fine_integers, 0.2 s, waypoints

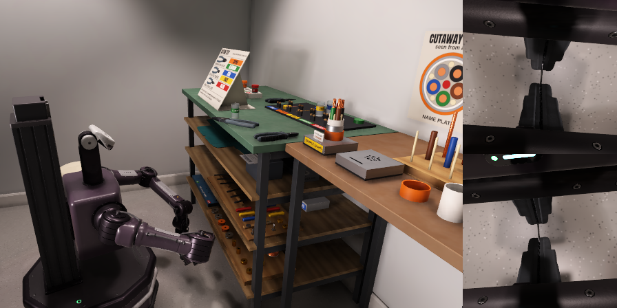R 435 4 93, -12 61 -79, 98 18 0, 0. L 428 45 100, 1 0 -100, -98 -18 -1, 1. Base. Camera -94 -1240 1187, 50 79 -35, 85 -53 2
43524,439,9303,-16427,-19782,-5625,48,42761,4464,10015,-24054,20094,-28,69,0,0,0

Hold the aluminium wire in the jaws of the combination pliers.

43575,432,9269,-16492,-19761,-5656,45,42736,4447,10043,-24103,20104,17,0,-4,-3,2
